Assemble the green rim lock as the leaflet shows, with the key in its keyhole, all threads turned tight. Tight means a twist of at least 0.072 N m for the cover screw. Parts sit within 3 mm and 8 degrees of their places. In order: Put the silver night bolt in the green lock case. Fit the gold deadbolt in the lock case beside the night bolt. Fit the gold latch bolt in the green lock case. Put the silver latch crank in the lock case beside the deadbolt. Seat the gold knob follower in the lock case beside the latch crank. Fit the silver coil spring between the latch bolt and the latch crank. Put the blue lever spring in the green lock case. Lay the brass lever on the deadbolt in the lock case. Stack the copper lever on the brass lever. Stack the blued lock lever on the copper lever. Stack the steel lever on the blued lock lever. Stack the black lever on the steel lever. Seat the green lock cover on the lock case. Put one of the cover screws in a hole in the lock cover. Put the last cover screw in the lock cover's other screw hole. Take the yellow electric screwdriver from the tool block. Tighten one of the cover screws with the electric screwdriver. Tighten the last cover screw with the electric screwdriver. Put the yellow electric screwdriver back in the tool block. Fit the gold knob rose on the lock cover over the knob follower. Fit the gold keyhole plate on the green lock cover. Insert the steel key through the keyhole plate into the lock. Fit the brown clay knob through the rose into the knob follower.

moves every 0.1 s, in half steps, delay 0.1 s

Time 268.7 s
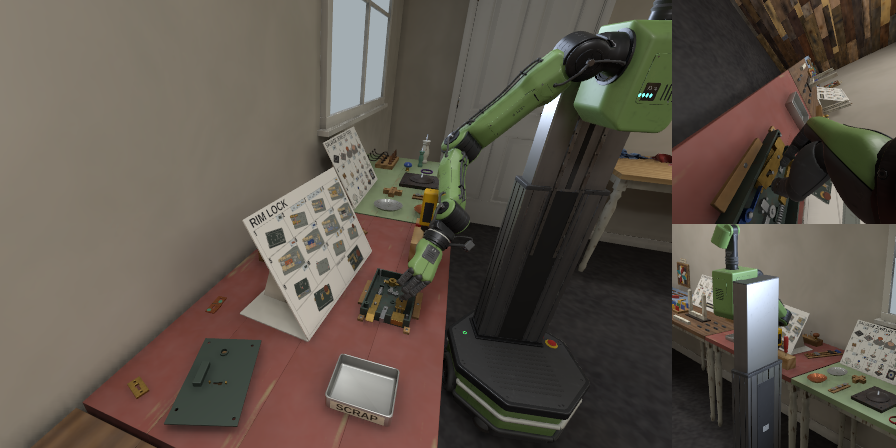C527 R546627404455589511467495406010t515529625i515564625m506544574r490540566e595554486

R500510500500500500500
R502510501
R502510501501500498500
R500510500
R500512500
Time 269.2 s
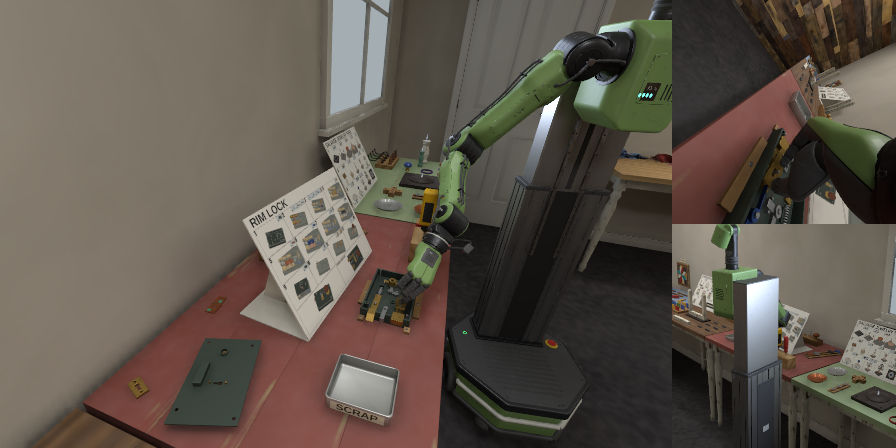C527 R546629404455589511467495406009t515529625i515563625m506544574r490540566e596555485

R500500500500500500500
hold
hold
hold
hold
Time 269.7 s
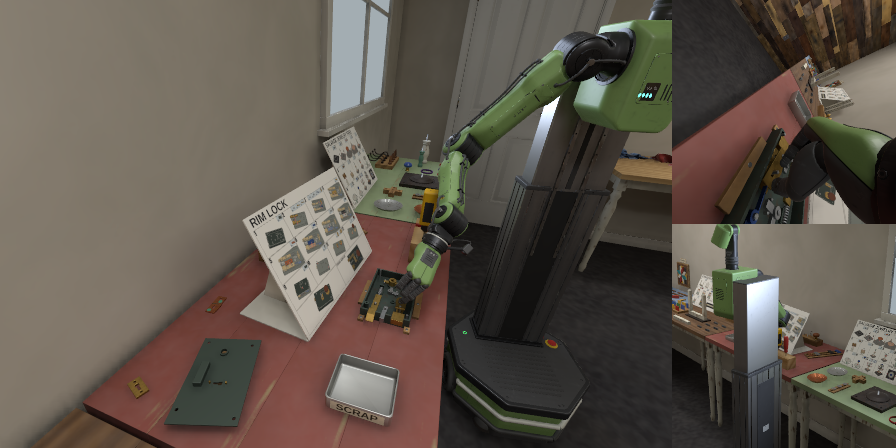C527 R546629404455589511468495406009t515529625i515564625m506544574r490540566e596555485

hold
R500498500
R500492500
R500480500499500502500
R502470501
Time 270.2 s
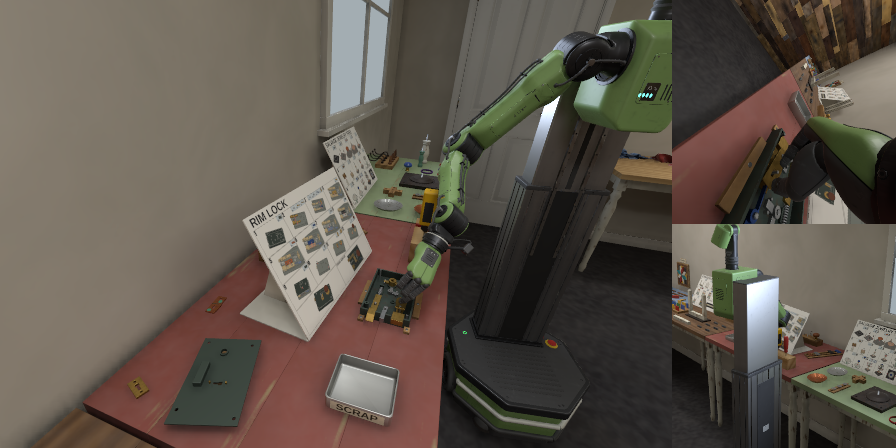C527 R546627404455589511467495406010t515529625i515564625m506544574r490540566e595554486

R503462499498500503500
R501462498
R500476500
hold
hold
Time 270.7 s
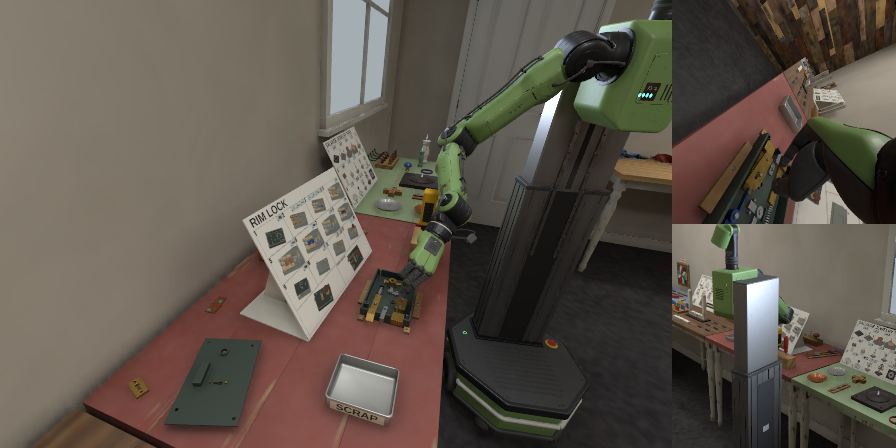C527 R546621404454588510467493406010t515529625i515564625m506544574r490540566e592551489

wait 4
R500502500
R500506500
R500510500
R500512500
R500512500
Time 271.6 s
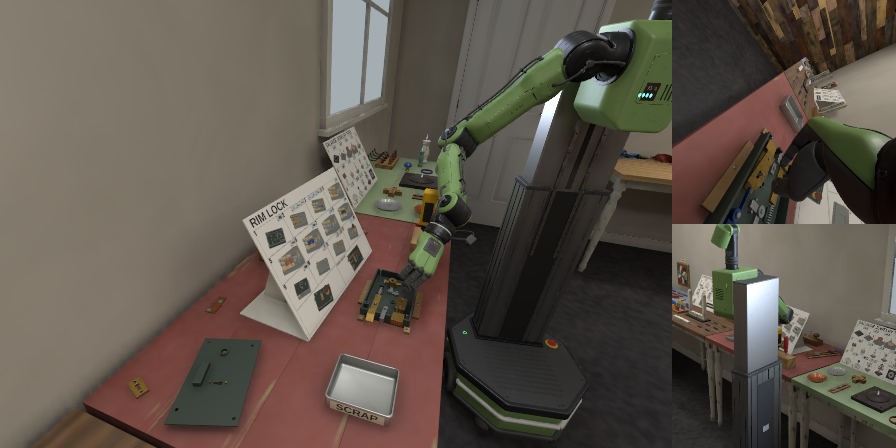C527 R546622404454588510468494406010t515529625i515564625m506544574r490540566e592552488

R500512500501500498500
R499512502
R500512500
R500510500
R500512500
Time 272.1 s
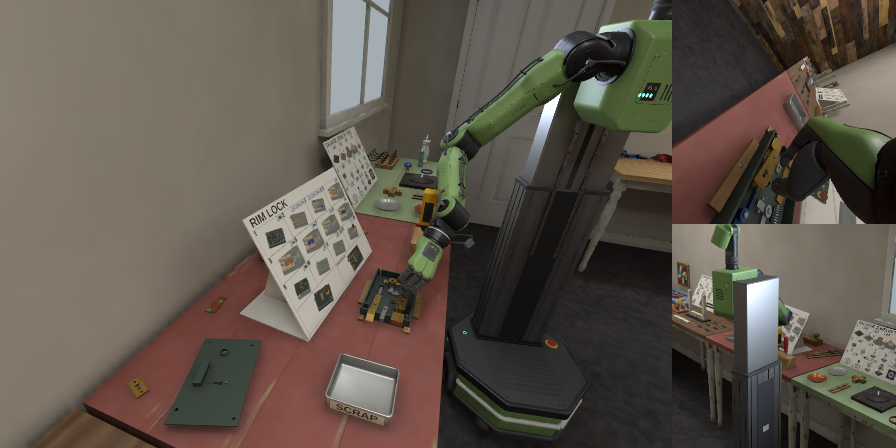C527 R546626404455589510468494406010t515529625i515564625m506544574r490540566e594553487

R500512500
R500510500
R500508500500500500500
R500508500
R500510500
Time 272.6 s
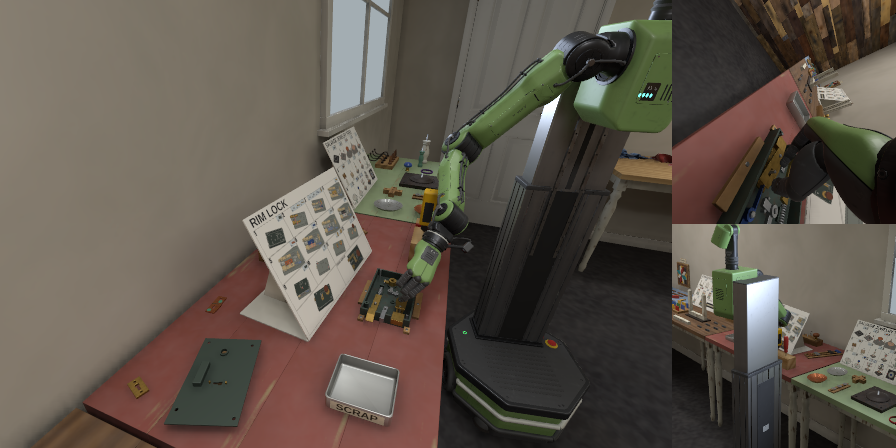C527 R545628404455589510468495406010t515529625i515564625m506544574r490540566e595555486

R500510500500500500500
R502510501
R502510501501500498500
R500500500500500500500
hold
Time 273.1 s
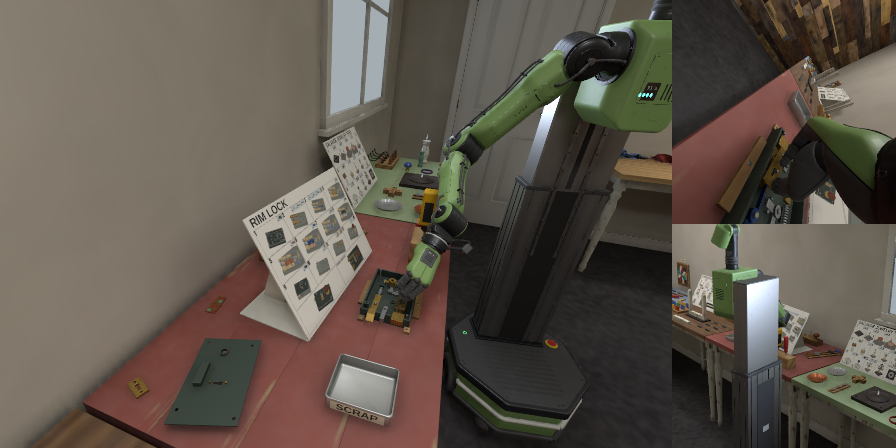C527 R545629404455589510468495406010t515529625i515564625m506544574r490540566e596555485

hold
hold
hold
hold
R500496500
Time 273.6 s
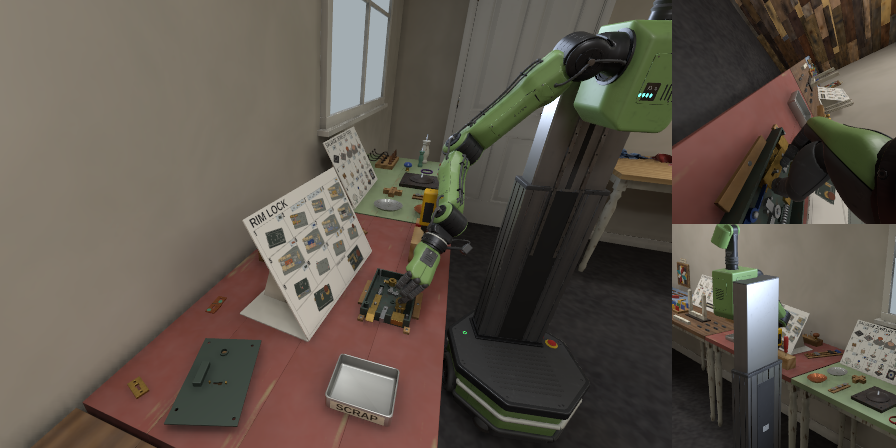C527 R545629404455589510468495406010t515529625i515564625m506544574r490540566e596555485

R500490500
R500480500499500502500
R502472501
R500464500499500502500
R501462498498500503500
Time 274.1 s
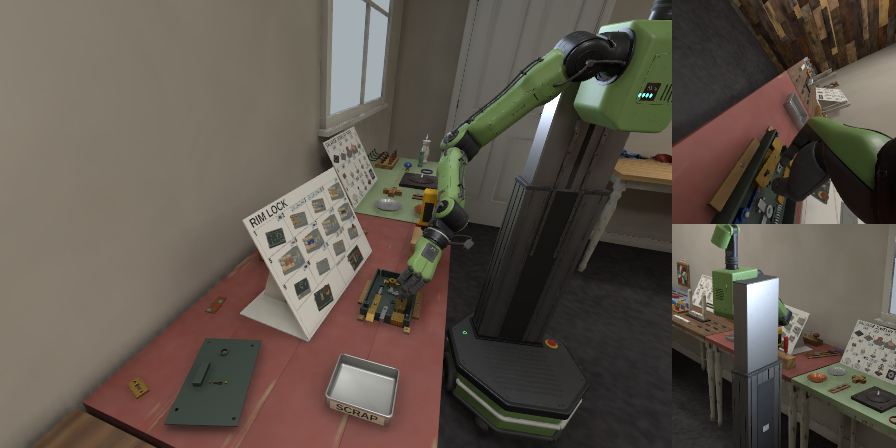C527 R545624404454588509468493406010t515529625i515564625m506544574r490540566e593552487

R500476500
R502490501
hold
R500500500
hold
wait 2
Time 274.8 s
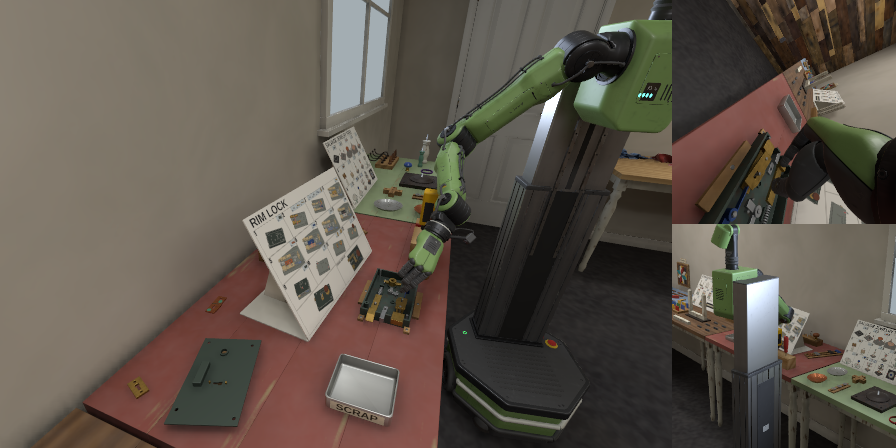C527 R545621404453588509468493406009t515529625i515564625m506544574r490540566e591550489

hold
Rt500503500i500498500
Rt500507498i501494498m500500498r500500498
Rt500502500i500499500m500499500r500500499
Rt500505499i500496499m500500499
Rt501506499i501494499m500500497r500500497
Rt500500501i500500501m500500501r500500501
Rt499500500i500501500m500500501r500500501
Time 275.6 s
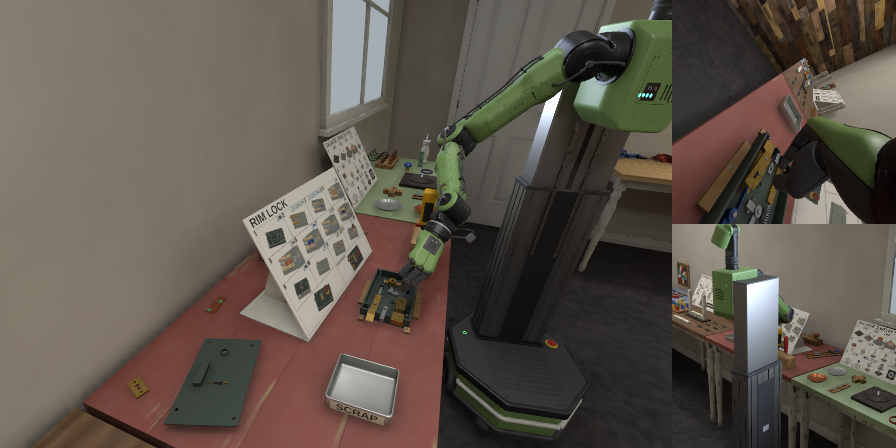C527 R545621404453588509468493406000t516537623i516557624m506544572r490540564e591550489

Rt499496501i499503501m500500502r500500502
Rr500500501
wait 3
R499500497
R500500493
R499500490
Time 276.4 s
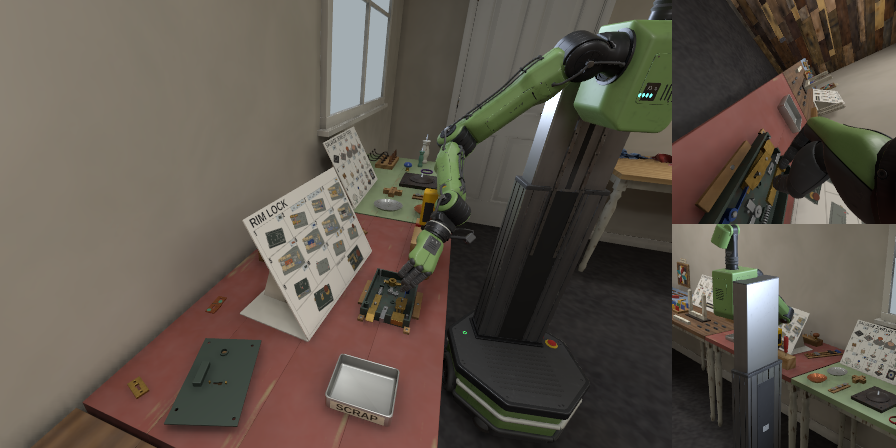C527 R545621404453588509468493406003t515534624i516560625m506543574r490540566e592551488

R498500487
R498502487
R497504489
R497504489
R495504488
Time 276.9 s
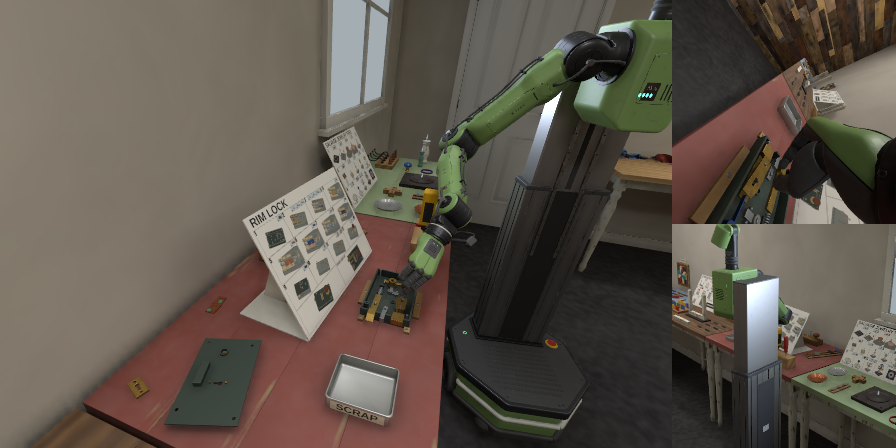C527 R544621401453588509468492406003t515534624i516560625m506543574r490540566e593553485

R497504489500500500500
R497504489
R498506492
R499510495
R498510496
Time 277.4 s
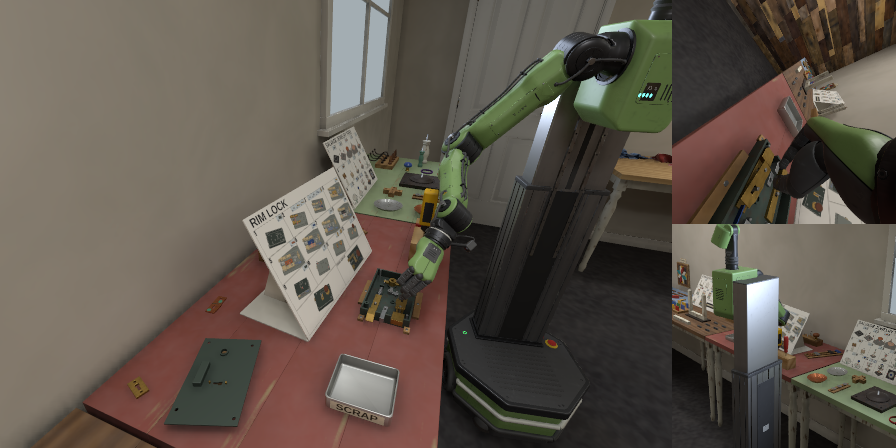C527 R544623399453588509468492406003t515534624i516560625m506543574r490540566e594555482

R499510495
R500510496
R499512497
R499512497500500500500
R500512500
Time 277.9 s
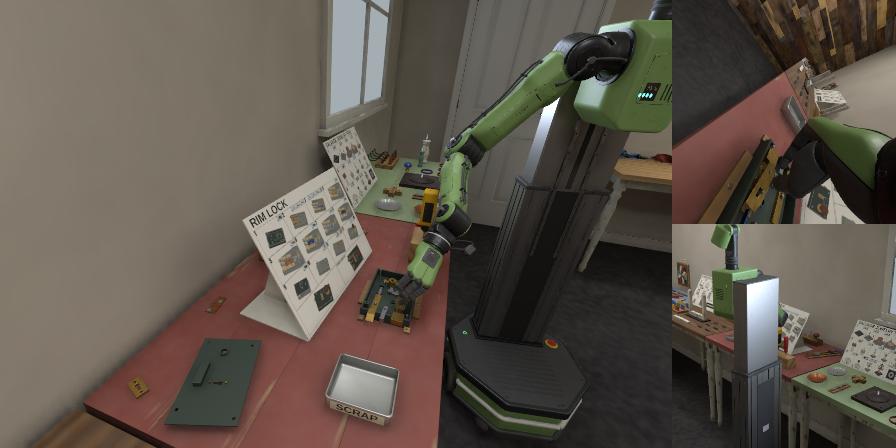C527 R543626398453588509468493406003t515534624i516560625m506543574r490540566e596556480

R500510500501500498500
R500508500
R500508500
R500510500
R500508500
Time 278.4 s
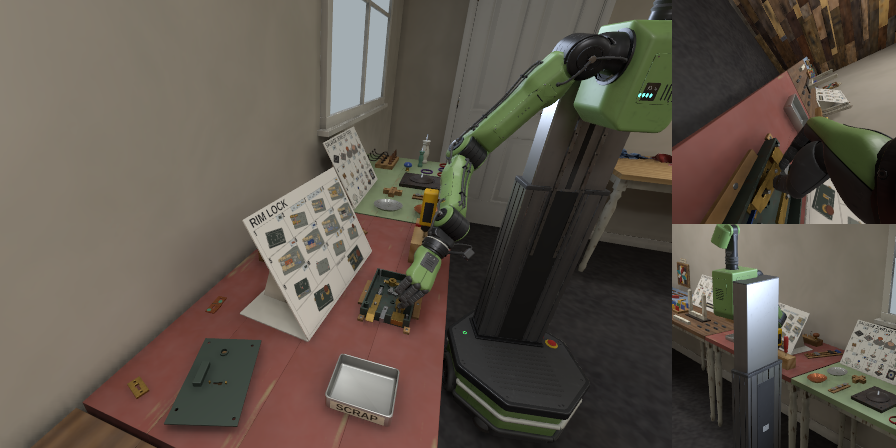C527 R543628398454588510468493406003t515534624i516560625m506543574r490540566e597557479

R500508500
R500506500
hold
hold
R500494500
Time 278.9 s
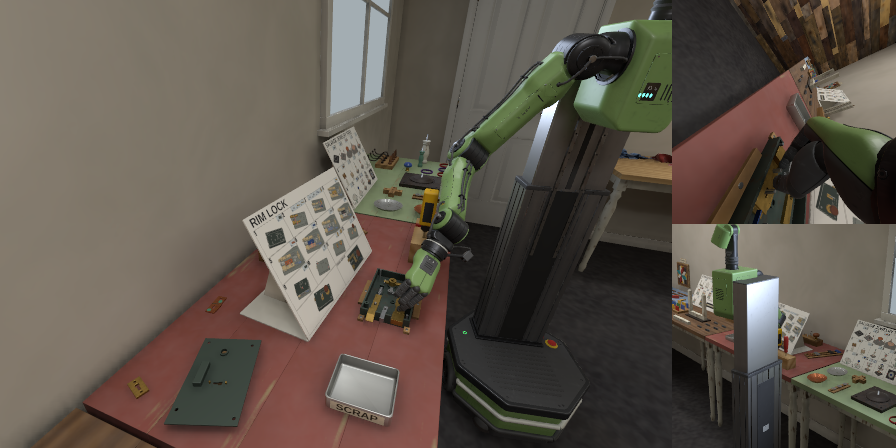C527 R543630397454588510468494406003t515534624i515560625m506543574r490540566e598558478

R500490500
R500482500
R502476501499500502500
R502468501
R502470501501500503500
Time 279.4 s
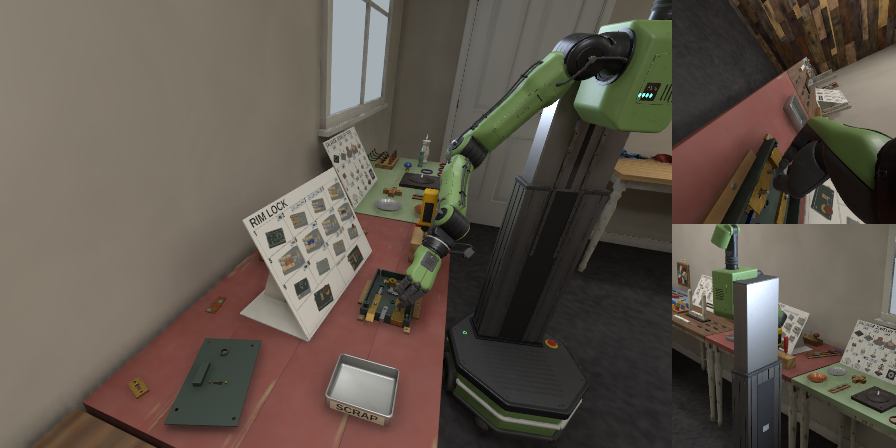C527 R543626397453588509468493406003t515534624i516560625m506543574r490540566e595556481

R500480500
R502494501500500500500
hold
hold
hold
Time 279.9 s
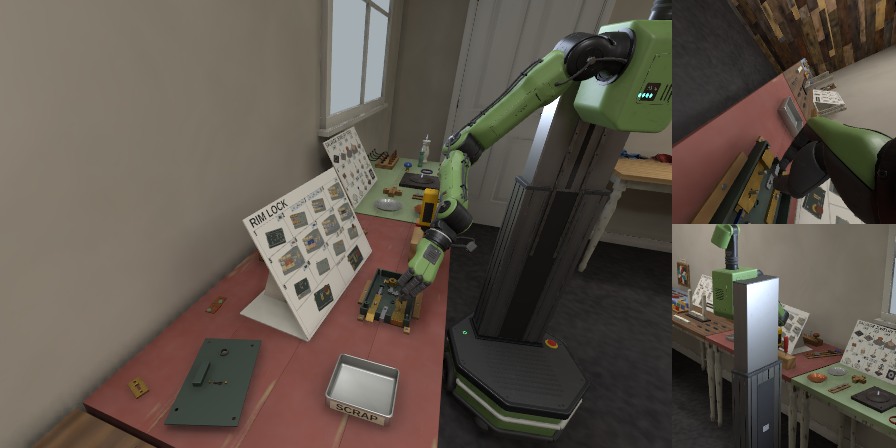C527 R544623398452588509468492406003t515534624i516560625m506543574r490540566e594555482

R497498501t500492500i499508500
R495498504t500483500i499516500
R493498508498500499500t500476500i499523500
R490498510497500501500t500477500i500522500
R483496518496502500500
R477496528496502500500
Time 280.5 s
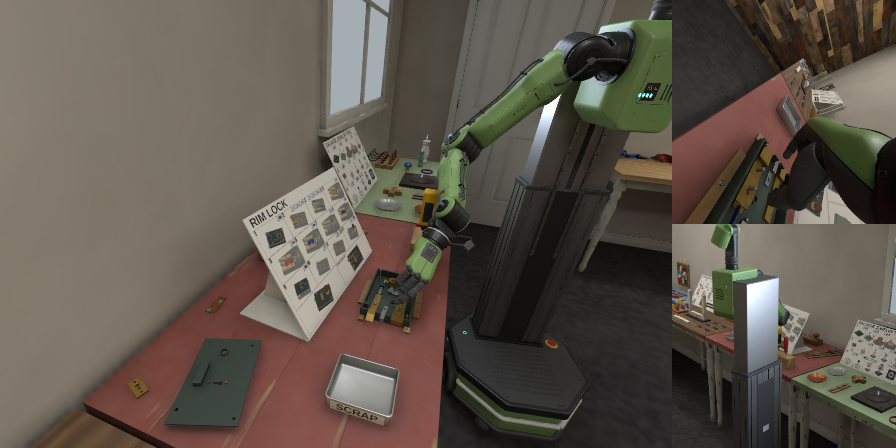C527 R541622400452588508467490406045t515506625i515588626m506544574r490540566e593553484

R461492552490500497500
R446486570485500494500
R442484589483496486500
R451486594483494477500
R466490596487492470500
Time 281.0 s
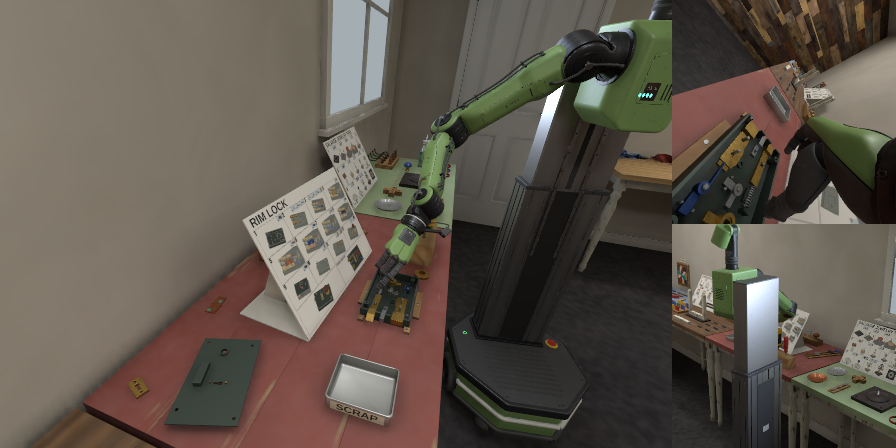C527 R529619418461592496468483407048t515503625i515589626m506544574r490540566e582536495

R480494592492492466500
R491498592494492462500
R500500592496494463500
R506502598499496462500
R513502606498498464500
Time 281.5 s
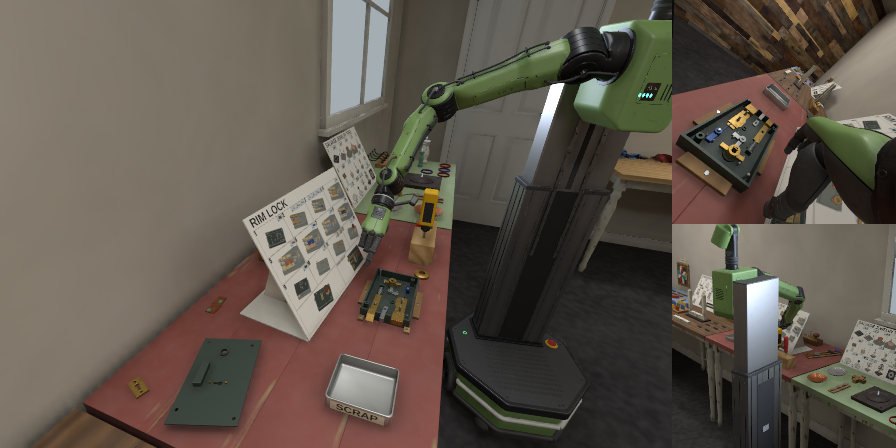C527 R528619441492599490469488406048t515503625i515589626m506544574r490540566e576522500

R516502608498500467500
R521504609496502470500
R526504607496502475500
R532508606494502478500
R536510601494504483500
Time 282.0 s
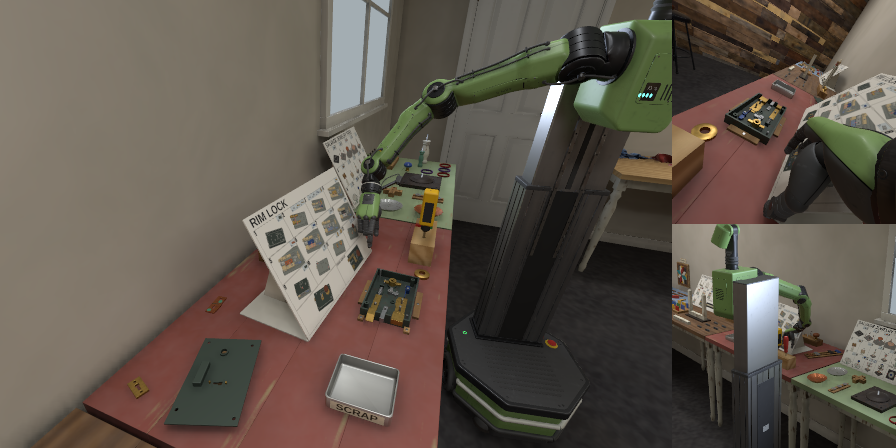C527 R533620466515598487466493406048t515503625i515589626m506544574r490540566e580523506

R540512592493504484500
R537510572494504490500
R530508552495502493500
R518504529
hold
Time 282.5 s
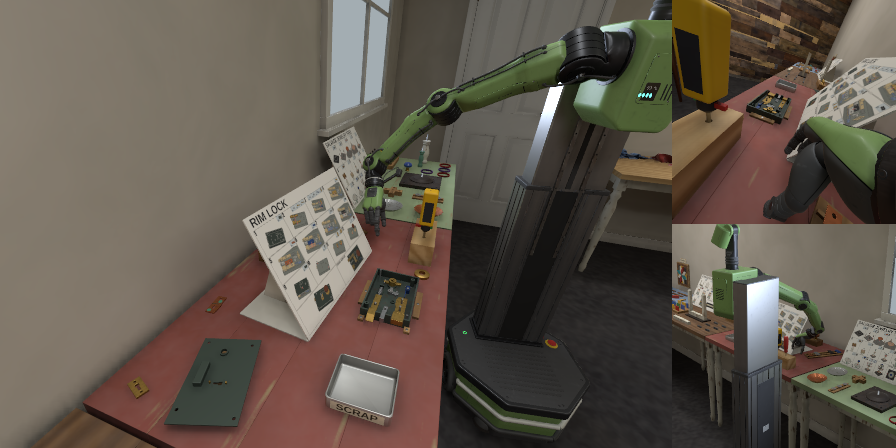C527 R542623485525595481462491408048t515503625i515589626m506544574r490540566e586529512

hold
hold
B497500501
B492500503
B488500505
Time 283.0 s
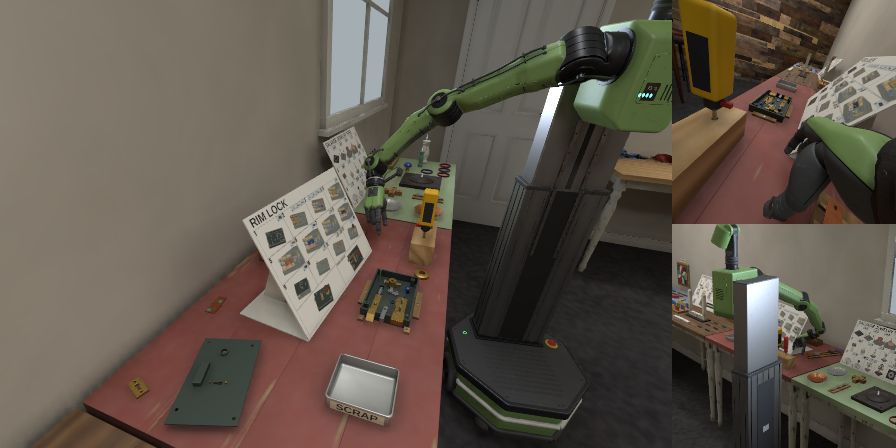C527 R542623485525595482463492407048t515503625i515589626m506544574r490540566e585529512

B490500502
hold
hold
hold
hold
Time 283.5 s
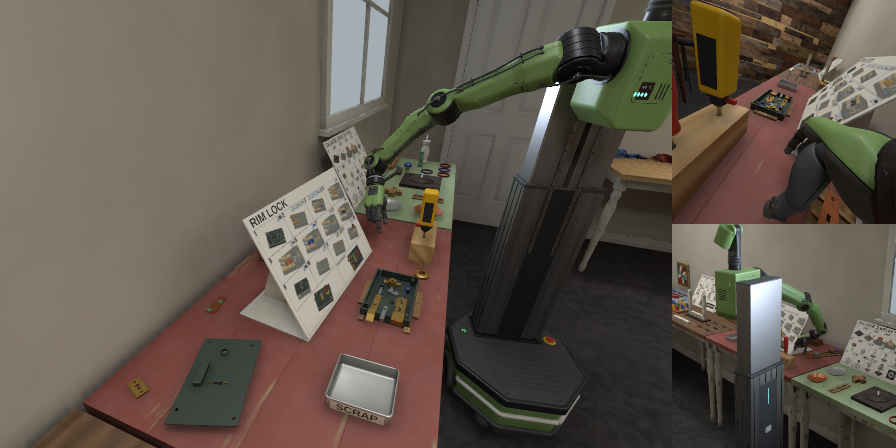C527 R542623488525595482463492407048t515503625i515589626m506544574r490540566e586529515

hold
hold
R494504503503504502500 B500500500
R486510504507508504500
R476514509512512507500
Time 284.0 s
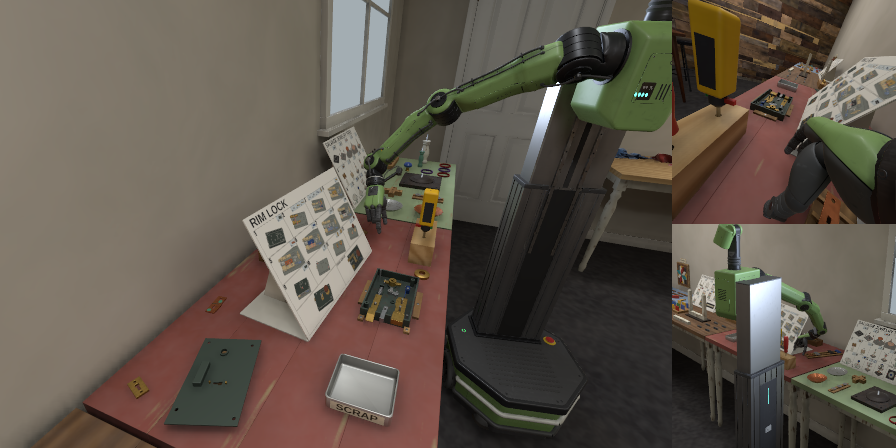C527 R541623488524595483462493408048t515503625i515589626m506544574r490540566e586529514

R469516514516516509500
R461514519516520509500
R461510519516520509500
R465506517512516507500
R474502513508512507500
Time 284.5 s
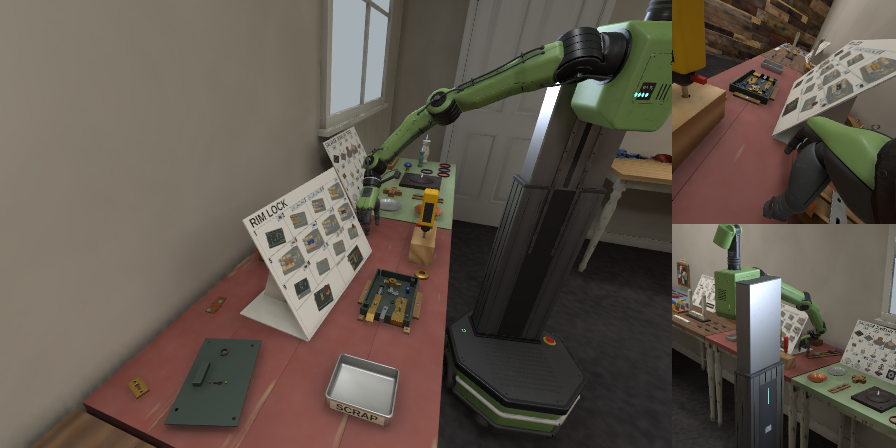C527 R532627493515599493448501415048t515503625i515589626m506544574r490540566e585528514

R484500507504508505500
hold
hold
hold
R488500505501504503500
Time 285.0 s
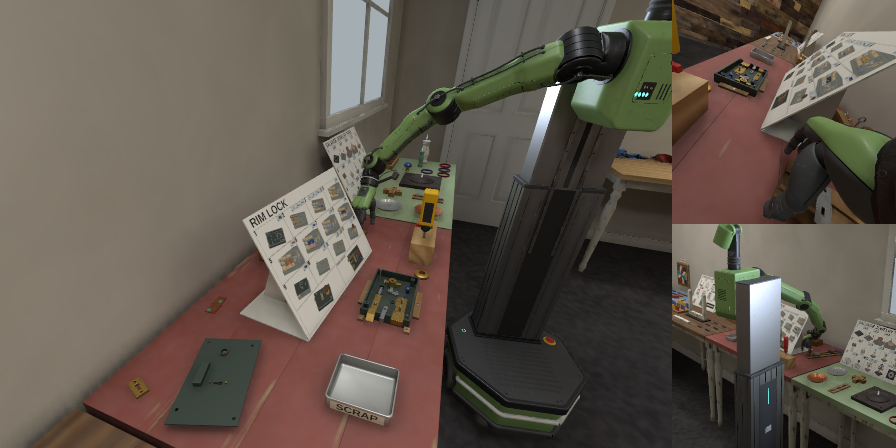C527 R530627494513599494445502417048t515503625i515589626m506544574r490540566e585528514

R474500513501510505500
R461502519503518511500
R456508521505522515500
R469518514507516516500
R488524505507508511500
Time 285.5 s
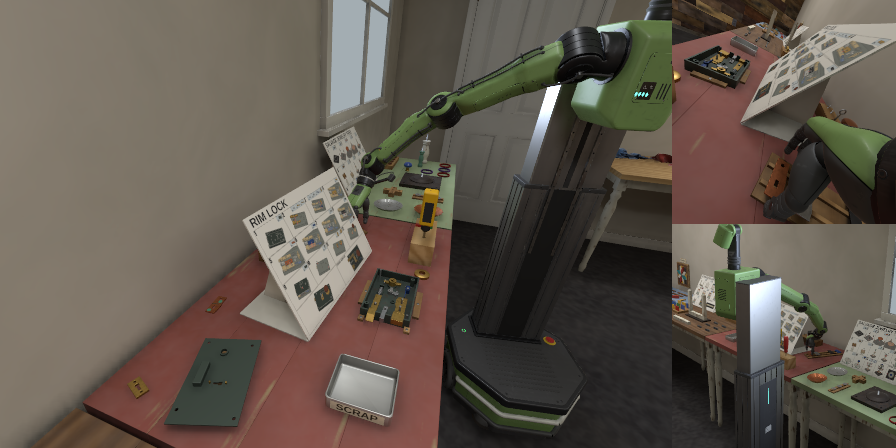C527 R521629498501600497434498425048t515503625i515589626m506544574r490540566e586532511

R498522499507502508500
R501514498504500505500
R500508500
R499502502502500501500
hold
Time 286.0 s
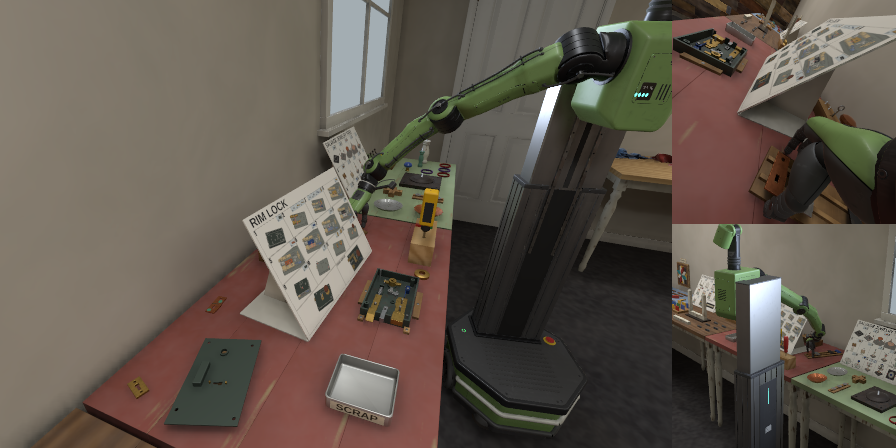C527 R521632498498600499433499425048t515503625i515589626m506544574r490540566e587534511

hold
hold
R504498498498500499500
hold
R505498499498498499500
R505498499497498501500
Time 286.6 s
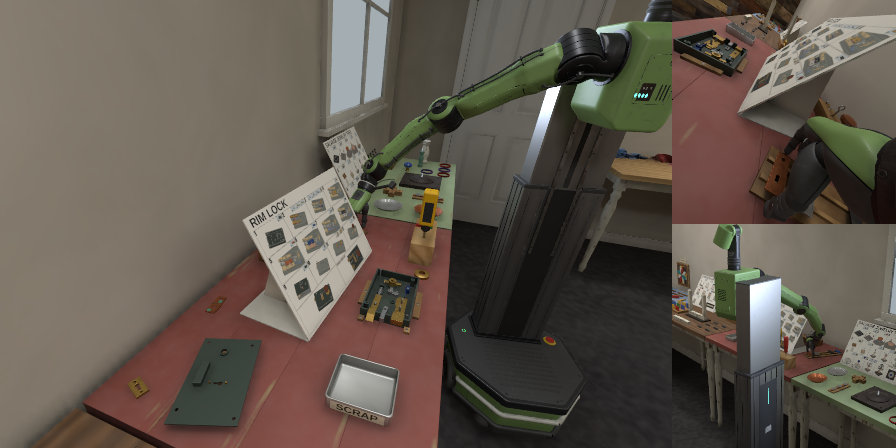C527 R521632498499600499434499425048t515503625i515589626m506544574r490540566e587534511

hold
hold
hold
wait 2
R501500498
R501502498503500499500
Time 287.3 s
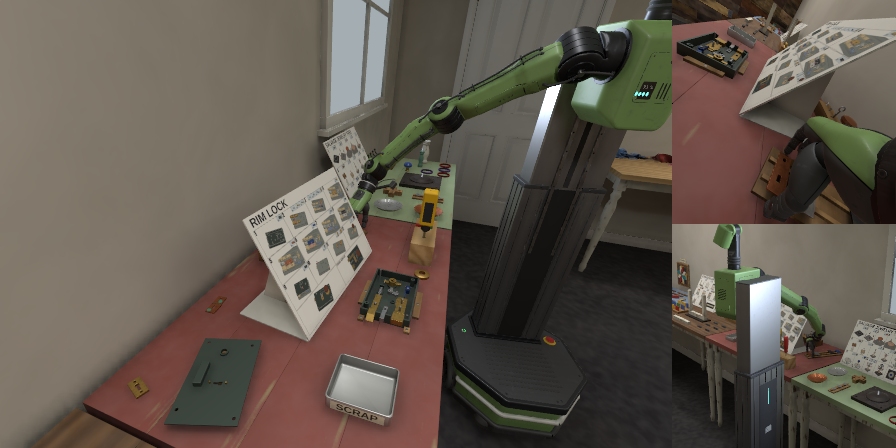C527 R521632497499600498434498425048t515503625i515589626m506544574r490540566e587534511

hold
hold
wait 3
Rt500504500i500496500
hold
Rt500504500i500496500
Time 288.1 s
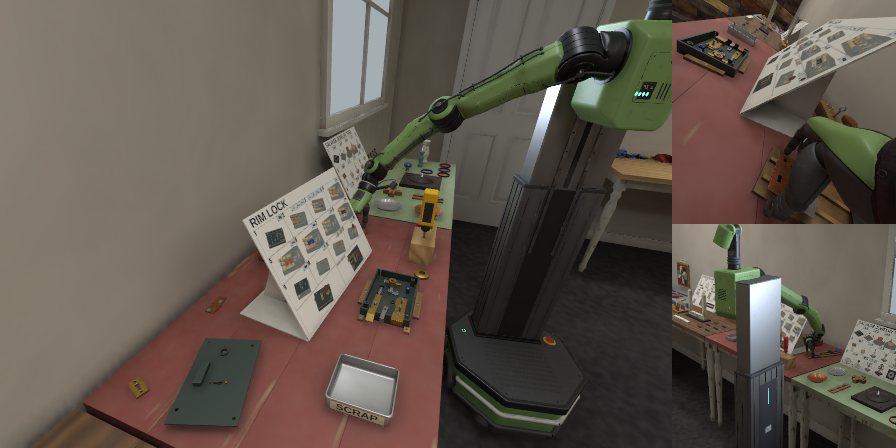C527 R522632497499600499434498425044t515506625i515586626m506544574r490540566e587534511

Rt500504500i500496500
Rt500504500i500495500
hold
Rt500503500i500495500
Rt501500500i500499500
Rt501505500i501495500m500500499r500500499
